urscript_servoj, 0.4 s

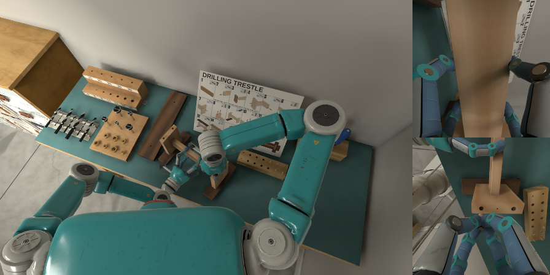R joints 86 53 -83 135 -91 79 3, 292 -153 208, -1 0 -100, 10 -100 0, 1, tips 0 -7 122, 6 0 122, 0 8 123, -8 0 123. L joints 53 17 -107 95 -54 -70 -18, 397 -68 89, 78 -62 -2, 45 54 71, 78, tips 0 48 123, 44 0 123, 0 -43 122, -49 0 122. Torso joints 571. Base. Camera 28 -166 1025, 44 4 -90, -4 -100 -7
servoj([1.5076, 0.9337, -1.4513, 2.3612, -1.5854, 1.3718, 0.0601]) # right
rq_move(253) # right
set_thumb([0.000, -0.007, 0.122]) # right
set_index([0.006, 0.000, 0.122]) # right
set_middle([0.000, 0.008, 0.123]) # right
set_ring([-0.008, 0.000, 0.123]) # right
servoj([0.9190, 0.2947, -1.8649, 1.6607, -0.9367, -1.2167, -0.3103]) # left
rq_move(97) # left
set_thumb([0.000, 0.048, 0.123]) # left
set_index([0.044, 0.000, 0.123]) # left
set_middle([0.000, -0.043, 0.122]) # left
set_ring([-0.049, 0.000, 0.122]) # left
set_torso([0.571])
set_base([0.000, 0.000, 0.0000])

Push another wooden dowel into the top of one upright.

servoj([1.4974, 0.9260, -1.4809, 2.3595, -1.6193, 1.3537, 0.0658]) # right
rq_move(255) # right
set_thumb([-0.001, 0.013, 0.108]) # right
set_index([-0.020, 0.001, 0.102]) # right
set_middle([-0.003, -0.023, 0.098]) # right
set_ring([0.023, 0.001, 0.097]) # right
servoj([0.9175, 0.2928, -1.8652, 1.6576, -0.9384, -1.2186, -0.3111]) # left
rq_move(128) # left
set_thumb([0.000, 0.004, 0.107]) # left
set_index([-0.016, -0.004, 0.087]) # left
set_middle([0.008, 0.014, 0.083]) # left
set_ring([0.005, -0.003, 0.096]) # left
set_torso([0.572])
set_base([0.000, 0.000, -0.0006])
